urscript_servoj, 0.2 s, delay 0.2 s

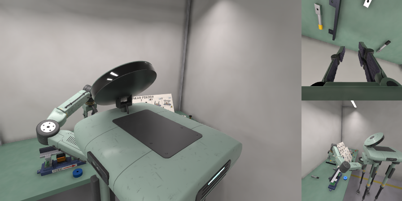R joints -48 111 68 103 -98 -92 -66, 753 -79 1050, 39 -5 -92, -8 99 -9, 38. Torso joints 605. Base. Camera -350 326 1580, 69 -64 -33, -67 -74 3
servoj([-0.8337, 1.9393, 1.1838, 1.7907, -1.7043, -1.5996, -1.1446])
rq_move(174)
set_torso([0.605])
set_base([0.000, 0.000, 0.0000])

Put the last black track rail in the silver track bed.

servoj([-0.5675, 1.8742, 1.3461, 1.5972, -1.8008, -1.7040, -0.8703])
set_torso([0.603])
set_base([0.000, 0.000, -0.0001])
